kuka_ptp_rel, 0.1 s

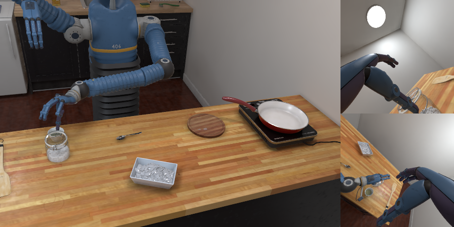R joints -7 131 29 100 -65 63 -150, 659 -433 1363, 0 0 -100, 100 0 0, 116, tips 15 -27 139, 23 111 142, 6 111 142, -11 112 137. L joints 88 -3 -89 75 -9 -44 93, 853 -430 1066, 68 -46 -57, -47 32 -82, 116, tips 16 29 138, 24 -111 142, 6 -111 142, -9 -32 70. Torso joints 328. Camera 2010 -362 1893, -76 31 -57, 33 94 8

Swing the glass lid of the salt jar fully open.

R: PTP_REL {A1 -0.04, A2 -0.01, A3 -0.03, A4 0.05, A5 -0.04, A6 -0.06, A7 0.03}
L: PTP_REL {A1 0.59, A2 -0.17, A3 0.21, A4 -0.44, A5 1.03, A6 0.32, A7 -0.51}
